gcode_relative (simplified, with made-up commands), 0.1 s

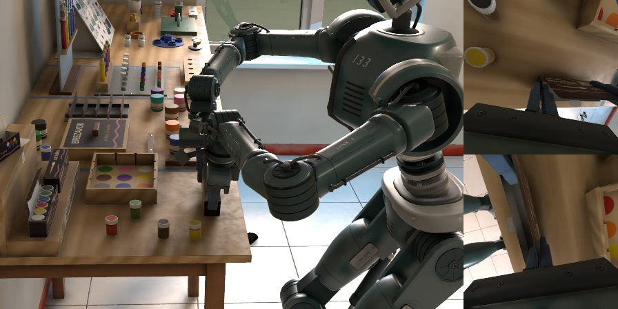R 428 -95 35, 0 22 -98, 100 -3 0, 0. L 413 35 36, 8 -25 -97, -5 -97 25, 6. Base. Camera 536 1478 780, -10 -91 -40, -99 9 4

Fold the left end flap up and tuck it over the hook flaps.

T1 G91 G1 X0.0 Y0.0 Z0.0 A0.0 B0.0 C0.0 S0.0
T2 G91 G1 X0.4 Y0.1 Z-0.4 A4.0 B-0.1 C0.2 S0.0
